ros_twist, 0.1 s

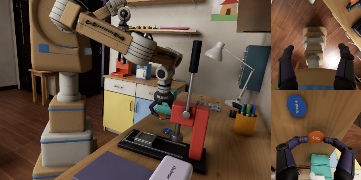R 458 -257 792, 12 14 -98, -78 63 -1, 37, tips 0 -27 130, 0 27 130. L 282 -32 1046, 0 0 -100, 0 -100 0, 126, tips 0 75 146, 0 -74 147. Camera 100 -977 1116, 27 93 -24, 96 -26 7

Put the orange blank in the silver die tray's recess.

right_twist: {linear: {x: -0.125, y: -0.111, z: 0.084}, angular: {x: 0.00, y: 0.00, z: 0.00}}
right_gripper: {position: 0.023}
right_thumb: {thumb_x: 0.000, thumb_y: -0.009, thumb_z: 0.007}
right_index: {index_x: 0.000, index_y: 0.000, index_z: 0.000}
left_twist: {linear: {x: 0.000, y: 0.000, z: 0.000}, angular: {x: 0.00, y: 0.00, z: 0.00}}
left_gripper: {position: 0.126}
left_thumb: {thumb_x: 0.000, thumb_y: 0.000, thumb_z: 0.000}
left_index: {index_x: 0.000, index_y: 0.000, index_z: 0.000}
